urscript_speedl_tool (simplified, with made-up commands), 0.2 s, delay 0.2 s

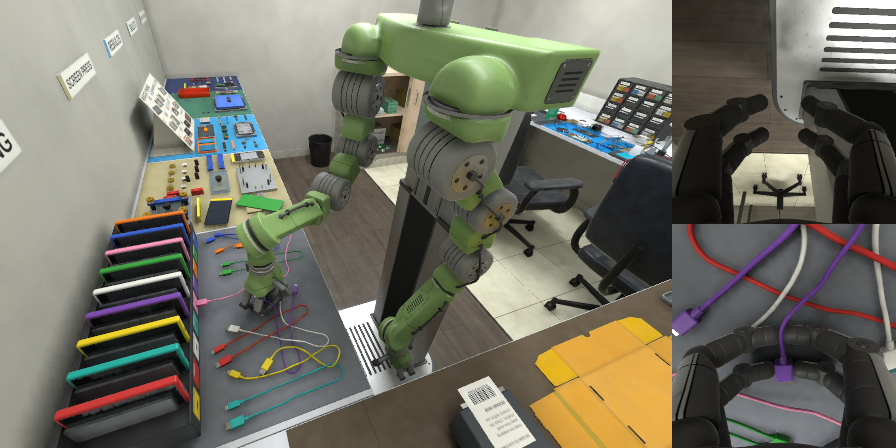R -155 674 485, -4 100 2, -57 0 -82, 0, tips 18 -9 132, 18 5 132, -18 15 131, -18 -16 130. L 266 1033 505, 25 96 9, -35 0 94, 30, tips 18 23 147, 18 -23 147, -18 -23 147, -18 23 147. Base. Camera 1495, 3 63 78, 100 -4 0

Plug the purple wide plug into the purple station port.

right: speedl(in_tool([0.000, 0.000, 0.000, 0.00, 0.00, 0.00]), a=5)
right: rq_move(255)
right: set_thumb([0.000, 0.018, -0.015])
right: set_index([0.000, -0.026, -0.028])
right: set_middle([0.000, -0.030, -0.032])
right: set_ring([0.000, 0.030, -0.027])
left: speedl(in_tool([0.000, 0.000, 0.000, 0.00, 0.00, 0.00]), a=5)
left: rq_move(194)
left: set_thumb([0.000, 0.000, 0.000])
left: set_index([0.000, 0.000, 0.000])
left: set_middle([0.000, 0.000, 0.000])
left: set_ring([0.000, 0.000, 0.000])
set_base([0.000, 0.000, 0.00])
